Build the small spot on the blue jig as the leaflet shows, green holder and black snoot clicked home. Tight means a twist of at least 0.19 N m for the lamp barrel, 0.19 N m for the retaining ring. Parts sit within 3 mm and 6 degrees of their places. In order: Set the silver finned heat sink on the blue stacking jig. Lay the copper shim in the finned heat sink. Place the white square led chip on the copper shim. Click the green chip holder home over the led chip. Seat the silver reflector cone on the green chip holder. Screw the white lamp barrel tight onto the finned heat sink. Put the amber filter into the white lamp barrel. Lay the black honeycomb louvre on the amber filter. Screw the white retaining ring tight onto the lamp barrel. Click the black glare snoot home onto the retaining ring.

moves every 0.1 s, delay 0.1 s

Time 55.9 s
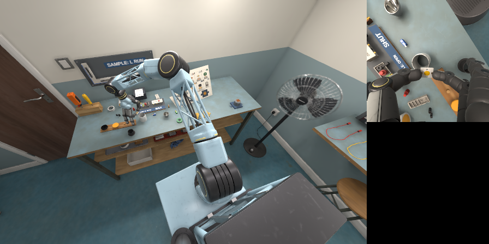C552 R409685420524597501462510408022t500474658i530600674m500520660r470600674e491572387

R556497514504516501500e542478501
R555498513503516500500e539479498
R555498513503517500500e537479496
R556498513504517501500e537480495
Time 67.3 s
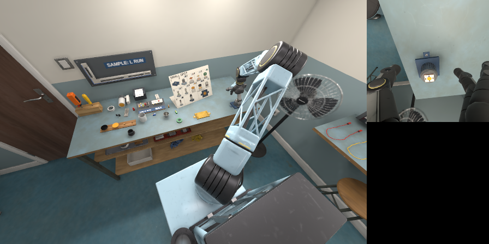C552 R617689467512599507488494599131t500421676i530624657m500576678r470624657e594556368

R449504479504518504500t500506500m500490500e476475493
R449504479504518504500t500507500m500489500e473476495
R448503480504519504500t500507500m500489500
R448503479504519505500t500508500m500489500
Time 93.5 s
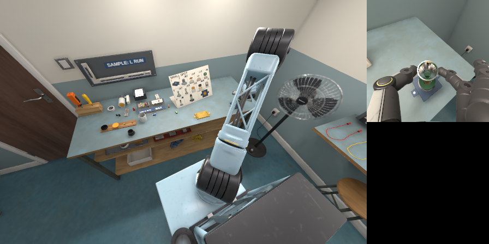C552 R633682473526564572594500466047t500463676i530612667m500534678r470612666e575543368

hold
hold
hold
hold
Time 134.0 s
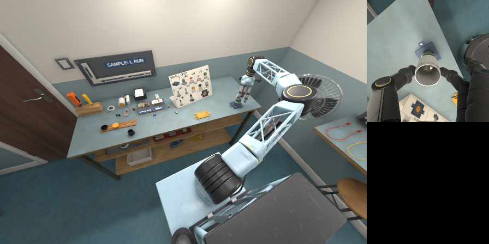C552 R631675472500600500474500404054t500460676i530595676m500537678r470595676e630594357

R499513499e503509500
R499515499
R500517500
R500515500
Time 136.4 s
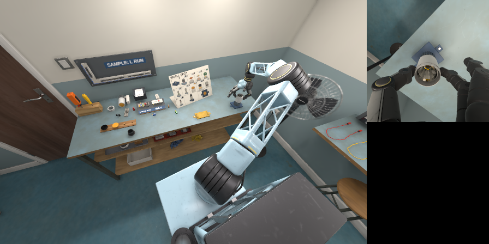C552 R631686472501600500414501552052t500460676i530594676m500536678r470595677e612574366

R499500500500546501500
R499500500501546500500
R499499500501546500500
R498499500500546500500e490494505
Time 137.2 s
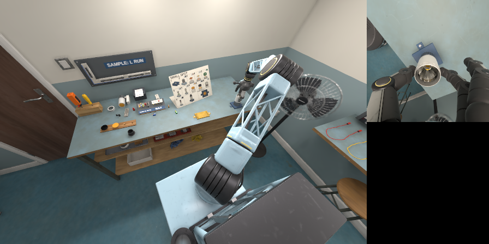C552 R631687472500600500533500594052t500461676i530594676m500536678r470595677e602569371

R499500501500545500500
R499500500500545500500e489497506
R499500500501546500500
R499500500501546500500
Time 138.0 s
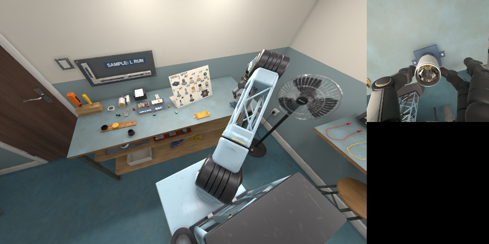C552 R631687472500600500599500487052t500461676i530594676m500537678r470595677e590565377

R499499500500548500500
R499499500500548500500
R498499501500546500500t500510498m500485497e487500507
R499499500500534501500t500504499m500494499
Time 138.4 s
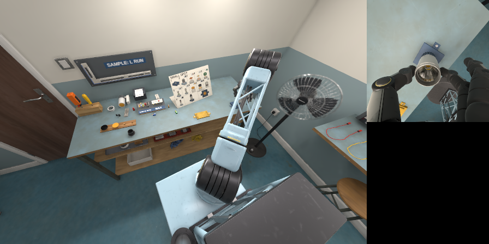C552 R631687472500600500566500425052t500461676i530594676m500537678r470595677e584564380

R500499501500519501500t500499500m500499500
R500499500501507500500m500500499
R499500500t500499500m500499500
R499500500500500500500t500498500m500499500
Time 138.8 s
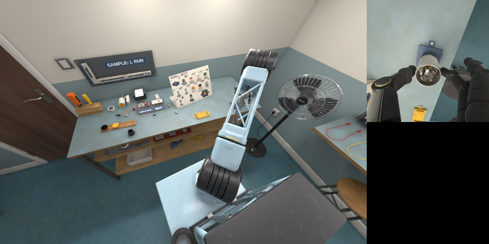C552 R631687472500600501545501411056t500460676i530594676m500539678r470595677e581565381

R500500500t500496500i500502499m500501500r500502499
Rt500494500i500510495m500505500r500510495
Ri500519489m500505500r500517491
R500500500500493500500i500518490m500504500r500520488
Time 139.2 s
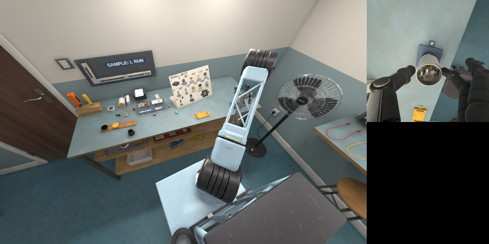C552 R631687472500600500545500411063t500456676i530600673m500543678r470601674e581565381

R500500500500474500500i500513491m500501500r500517487
R501500499500459500500i500510493r500509493
R501499499500453500500i500509493r500505496
R500499500500452500500r500509492
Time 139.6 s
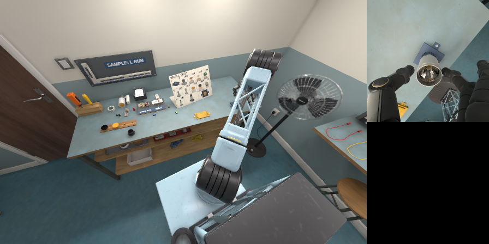C552 R631687472500600500578500437067t500454676i530619661m500545678r470617663e584565380

R500500500500452500500i500504497r500505496e518503492
R500500500500452500500r500504496
R501500500500452500500i500501499
R500499500500452500500
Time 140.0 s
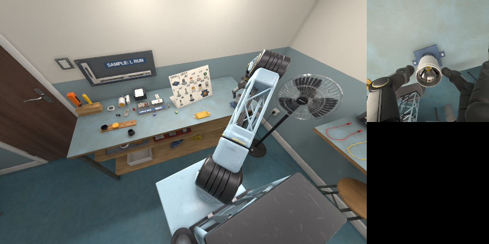C552 R631686472500600500600500503067t500454676i530625657m500545678r470623658e590565377

R499500500500453500500e516504493
R500500500500454500500
R500500500500454500500
R500499500499454500500
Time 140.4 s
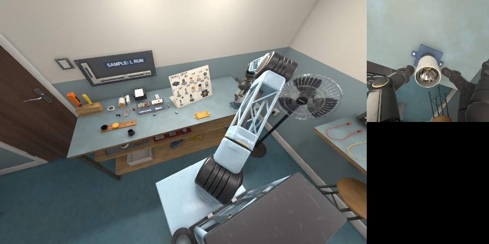C552 R631687472500600500574500567067t500454676i530625657m500545678r470624657e596567374

R500500499499455500500e514506493
R500500500500455500500
R500500500500454500500
R499499500500454500500
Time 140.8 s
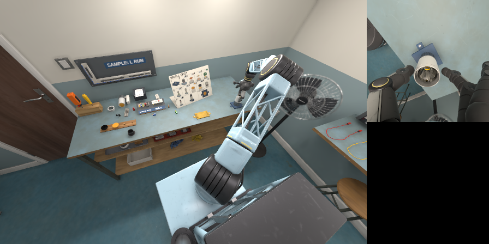C552 R631686472500600500516500599067t500454676i530625657m500545678r470625657e602569371

R499500500500455500500e514507493
R500500499500455500500
R500500499500454500500
R499500500499454500500
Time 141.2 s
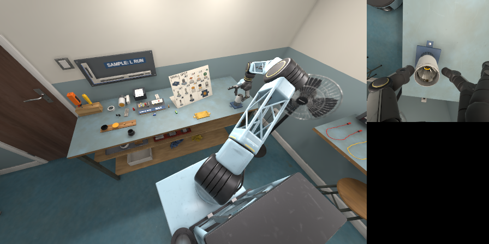C552 R631686472500600500451500587067t500454676i530625657m500545678r470625657e607571368

R500500500499455500500
R500500500500455500500e513509493
R500500499500455500500
R500500499500455500500
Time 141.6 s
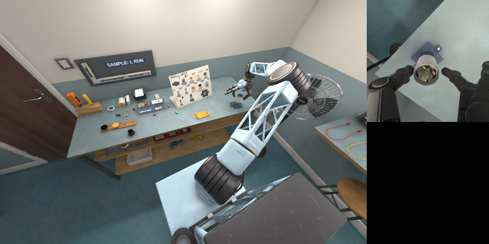C552 R631686472500600500407500537067t500454676i530625657m500545678r470625657e612574366

R500500500500456500500
R500500499500457500500e511509495
R500500499500457500500
R500500500500456500500
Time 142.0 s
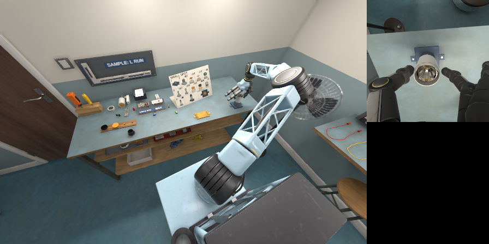C552 R631686472500600500404500473067t500454676i530625657m500545678r470625657e617578364

R500499500500456500500e509509496
R500500500500456500500e512514495
R500501499500456500500e520525491
R500501500500460500500t500502500m500498500e523534490
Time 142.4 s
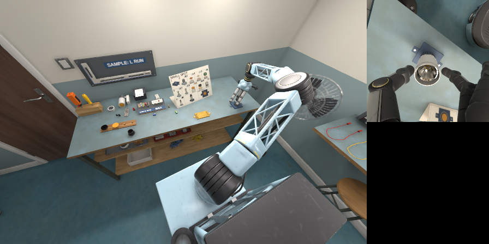C552 R631686472500600500440500420067t500454676i530625657m500545678r470625657e621582362

R501500500500472499500t500505500m500495500e516525493
R500500500500485499500t500509500m500491500
Rt500511500m500489500
R499500499500499500500t500502500i500499501m500497500r500500501
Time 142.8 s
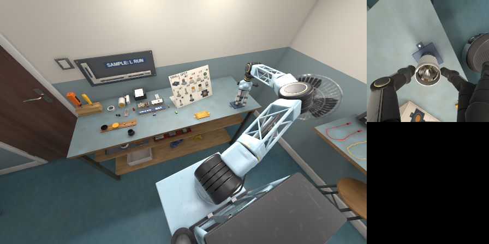C552 R631686472500600501473501404056t500459676i530625657m500539678r470625657e628592359

Rt500505499i500496504m500493498r500496504
Rt500509498i500493506m500486496r500493506
R500500500500505500500t500512497i500493506m500484496r500491508
R499500500500520500500t500513497i500492506m500483496r500491507e488481506
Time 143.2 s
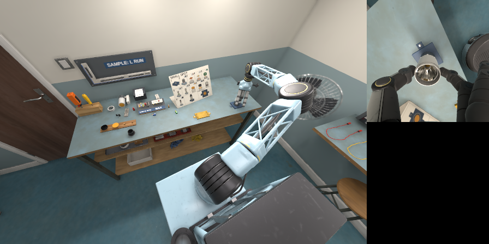C552 R631686472500600501472501404053t500460676i530620661m500537677r470619662e628592359

R499500500500535500500i500492506r500493505e480471510
R499499500500543500500i500492506r500494504
R500500500500544500500i500492505r500494504
R500500500500544501500i500492505r500494504
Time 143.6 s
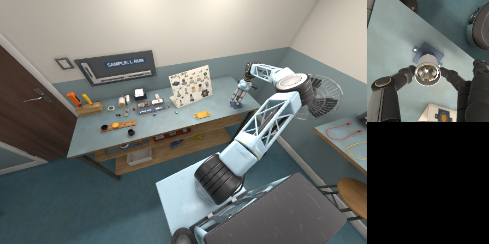C552 R631686472501600500429501430052t500461675i530611668m500536677r470610669e622583361

R499500500500544500500
R499500500500544500500i500494503r500497502e491491504
R499500500500544500500
R499500500501544500500i500495502
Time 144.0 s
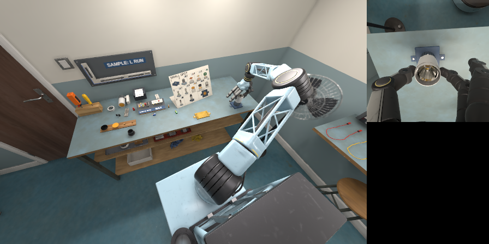C552 R631686472501600500401501487052t500461675i530602673m500536677r470605672e618579363

R499500500501545500500i500495502e492492504
R499500500500545501500i500495502
R499500501500545501500
R498500501500546500500
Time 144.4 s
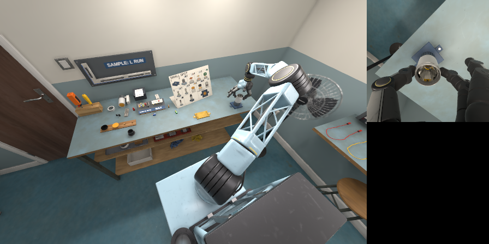C552 R631687472500600500414500551052t500461675i530596675m500536677r470604673e614576365

R498500500500546500500e489493505
R498500500501546500500
R499501500501546500500
R499500501501545500500
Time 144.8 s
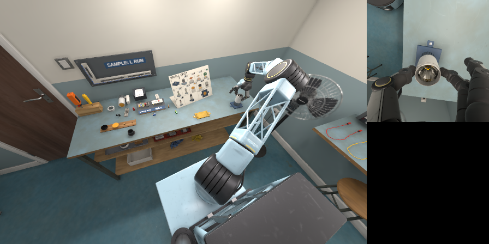C552 R631687472501600500465501594052t500461675i530595676m500536677r470604673e609572368

R499501501501545501500e491496505
R499501501501546501500
R499501500501546500500
R499501501500546500500
